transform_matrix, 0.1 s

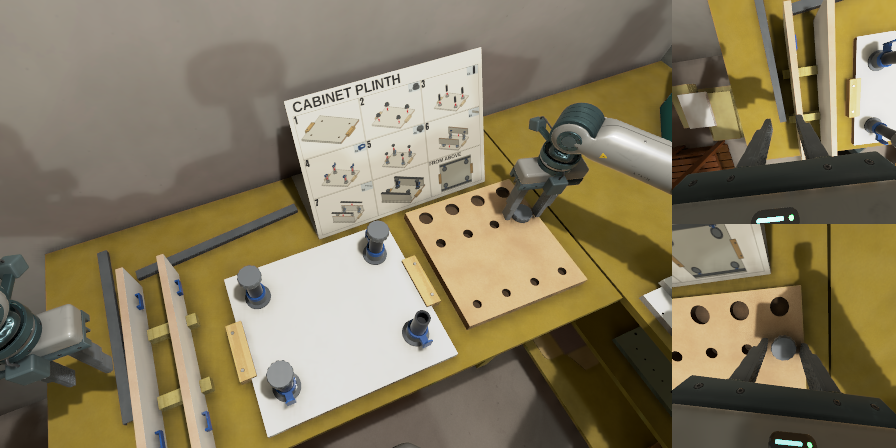R 580 -473 38, 0 0 -100, -27 -96 0, 60. L 532 422 169, 0 0 -100, 0 -100 0, 44. Base. Camera 245 114 817, 50 -19 -84, -37 -93 -1
right matrix: 0.964 -0.265 0.000 0.580 -0.265 -0.964 -0.003 -0.473 0.001 0.003 -1.000 0.038; gripper: 0.060
left matrix: 1.000 0.001 0.003 0.532 0.001 -1.000 0.001 0.422 0.003 -0.001 -1.000 0.169; gripper: 0.044
base: 0.000 0.000 0.000

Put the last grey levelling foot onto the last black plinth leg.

right matrix: 0.964 -0.265 0.000 0.580 -0.265 -0.964 -0.003 -0.473 0.001 0.003 -1.000 0.037; gripper: 0.020
left matrix: 1.000 0.001 0.003 0.532 0.001 -1.000 0.000 0.422 0.003 0.000 -1.000 0.169
